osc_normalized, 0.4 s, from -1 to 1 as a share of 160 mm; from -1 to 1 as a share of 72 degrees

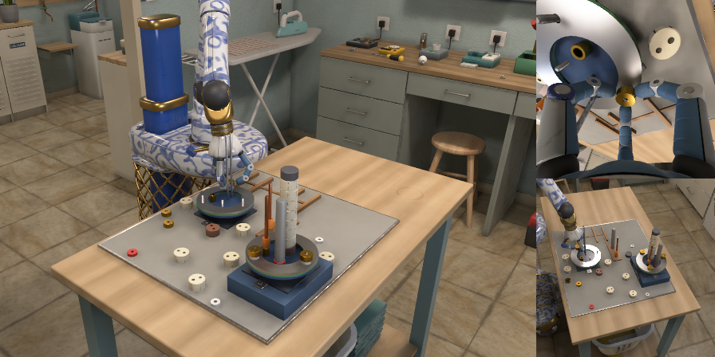R 358 -248 891, 17 0 -99, -33 94 -6, 28, tips 0 -23 132, 19 11 132, -19 11 133. Base. Camera 1191 -1189 1538, -54 72 -45, 80 60 1

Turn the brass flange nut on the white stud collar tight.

[0.000, 0.000, 0.000, 0.000, 0.000, 0.000, 0.91, 0.000, 0.046, -0.019, -0.062, -0.038, -0.028, 0.063, -0.035, -0.033, 0.000, 0.000, 0.000]
